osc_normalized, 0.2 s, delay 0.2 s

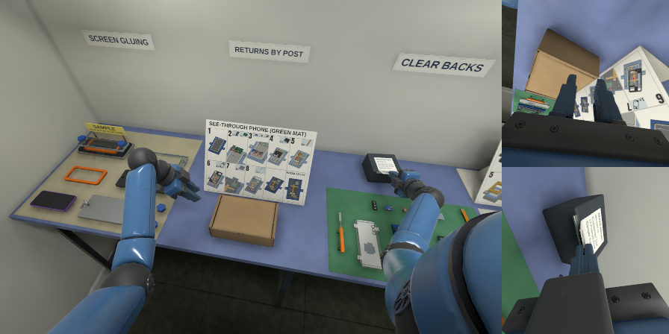R 545 -734 93, 82 -29 -50, 47 -17 87, 0. L 620 36 150, -2 -50 -87, 100 -4 0, 28. Base. Camera 106 -20 830, 64 -18 -75, -27 -96 0

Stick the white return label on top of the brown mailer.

[0.006, -0.002, 0.031, 0.000, 0.000, 0.000, 0.93, -0.007, -0.021, 0.002, 0.002, 0.001, -0.018, 0.40, 0.000, 0.000, 0.000]
